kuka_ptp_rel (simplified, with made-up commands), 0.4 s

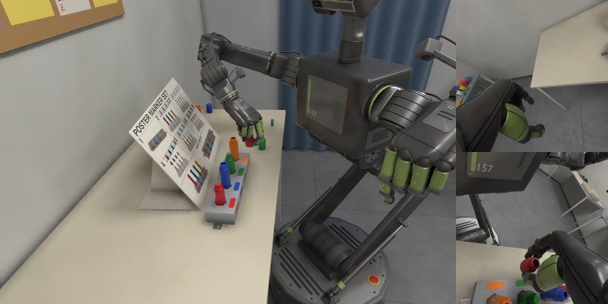R joints 112 43 -100 116 134 -63 -51, 323 -65 142, 0 -2 -100, -42 91 -1, 20, tips 15 27 124, 24 62 125, 6 63 125, -11 43 56, -22 42 51. L joints 130 88 -79 109 98 -102 18, 340 431 301, 0 0 -100, -100 9 0, 27, tips 15 -17 125, 15 -75 125, 6 -44 74, -10 -41 66, -21 -39 59. Torso joints 279. Base. Camera 700 627 599, -34 -78 -53, -89 44 -8

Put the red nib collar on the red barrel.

R: PTP_REL {A1 -5.67, A2 -20.08, A3 3.55, A4 -26.55, A5 4.11, A6 -11.90, A7 -16.31}
R: GRIP(5.5)
L: PTP_REL {A1 -0.02, A2 -0.02, A3 0.00, A4 0.10, A5 -0.01, A6 0.02, A7 0.10}
